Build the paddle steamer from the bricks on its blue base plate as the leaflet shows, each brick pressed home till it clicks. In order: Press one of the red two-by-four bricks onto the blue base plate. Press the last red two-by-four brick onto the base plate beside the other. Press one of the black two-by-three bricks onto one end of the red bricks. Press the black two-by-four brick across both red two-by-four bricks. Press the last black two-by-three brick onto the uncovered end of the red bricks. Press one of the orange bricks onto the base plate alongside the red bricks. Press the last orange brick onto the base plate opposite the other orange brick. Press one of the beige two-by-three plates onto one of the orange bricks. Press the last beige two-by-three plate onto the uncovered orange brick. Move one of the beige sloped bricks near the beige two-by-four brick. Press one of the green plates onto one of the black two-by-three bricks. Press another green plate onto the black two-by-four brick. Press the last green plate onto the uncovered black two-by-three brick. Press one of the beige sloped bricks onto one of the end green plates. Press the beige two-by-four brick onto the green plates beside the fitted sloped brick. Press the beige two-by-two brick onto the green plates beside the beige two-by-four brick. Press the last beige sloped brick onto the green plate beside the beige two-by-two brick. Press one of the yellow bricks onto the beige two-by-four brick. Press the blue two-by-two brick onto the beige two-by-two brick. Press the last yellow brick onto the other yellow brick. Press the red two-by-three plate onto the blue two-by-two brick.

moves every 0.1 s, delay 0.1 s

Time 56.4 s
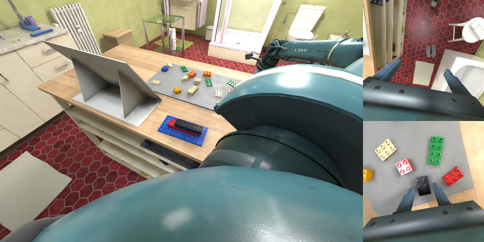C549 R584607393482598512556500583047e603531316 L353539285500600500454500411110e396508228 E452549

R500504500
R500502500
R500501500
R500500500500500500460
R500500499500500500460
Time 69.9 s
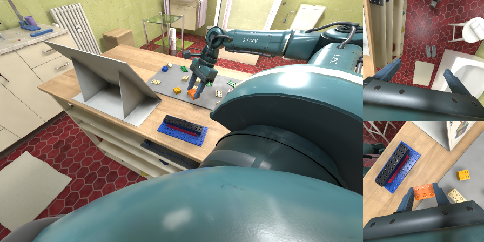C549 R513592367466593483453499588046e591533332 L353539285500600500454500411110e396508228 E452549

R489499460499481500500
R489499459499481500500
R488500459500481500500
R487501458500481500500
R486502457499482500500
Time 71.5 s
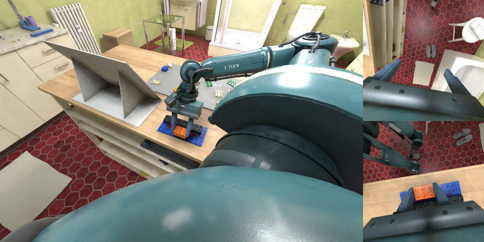C549 R501602325485593466408499540046e583539339 L353539285500600500454500411110e396508228 E452549

R501513506
R502511506
R502508504
R501504502
R500502502
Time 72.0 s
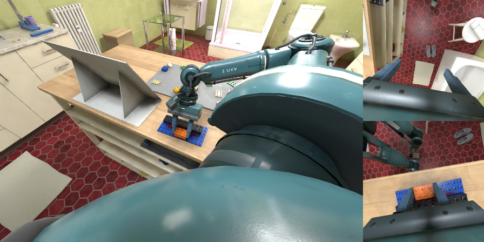C549 R501607327484592465408499540046e582540339 L353539285500600500454500411110e396508228 E452549

hold
R500502501
R501501501
R501501501
R501501501
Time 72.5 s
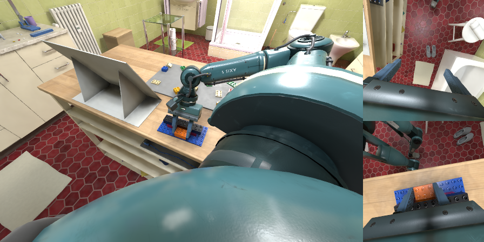C549 R501608328484593465408499540046e582540339 L353539285500600500454500411110e396508228 E452549

R501502501
hold
R501505501500500499500
R501507501
R501509501
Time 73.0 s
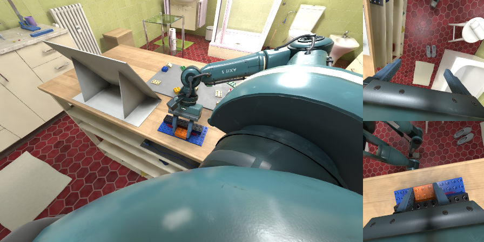C549 R501608329485592465408500539046e582540340 L353539285500600500454500411110e396508228 E452549

R501511501501500499500
R501510501
R501511501
hold
R501512501500500498500
hold
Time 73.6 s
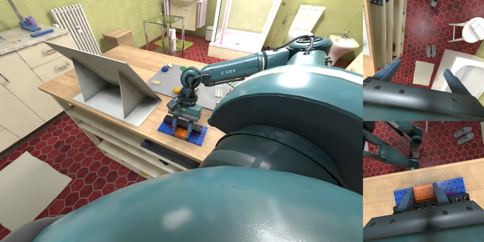C549 R501609329485593465408499539046e582541340 L353539285500600500454500411110e396508228 E452549

hold
R500507500501500500500
R499503499
R498501499
R498501499501500501514
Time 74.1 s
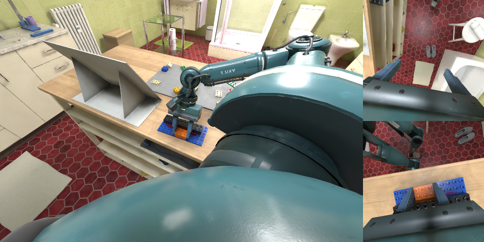C549 R501609328485592465408500539046e582541340 L353539285500600500454500411110e396508228 E452549

hold
hold
R500500500500500500500
R500498500
R500492500500500499500
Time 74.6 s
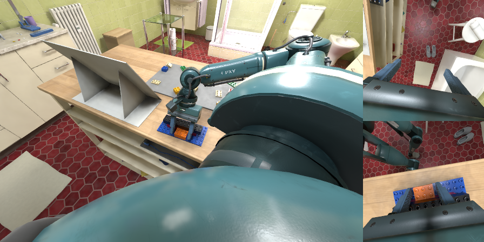C549 R501609328485593465408500539060e582541340 L353539285500600500454500411110e396508228 E452549

R500484500500501499503
R501473503500504499500
R502466508501507499500
R505473517501512500500
R507484524501517500500
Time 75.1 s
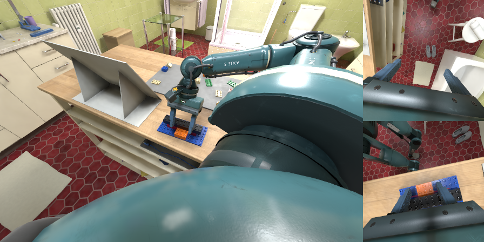C549 R502599329484593467410501544063e584538338 L353539285500600500454500411110e396508228 E452549

R509492528501520499500
R510496529501520499500e511494491
R510498530501520499500e510496491
R509500529501520500500e509497492
R509500528501520499500
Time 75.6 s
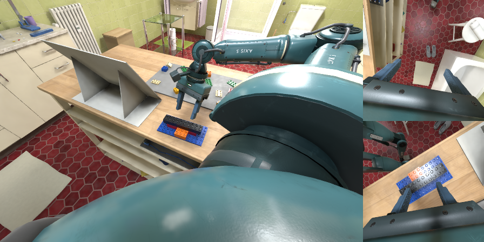C549 R506593343475594475430500572063e590534333 L353539285500600500454500411110e396508228 E452549

R510501528501520499500
R510501527501519499500
R509501526501519499500
R509500526501520499500
R509500527501520499500
